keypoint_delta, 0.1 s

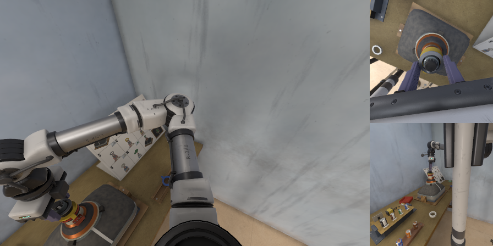R -361 436 135, -16 99 -2, -21 -1 98, 47. Base. Head 13 41. Camera 727, 0 66 75, 100 0 0

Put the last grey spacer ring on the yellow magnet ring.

R497502500500500508504500492 B500500500 E501500
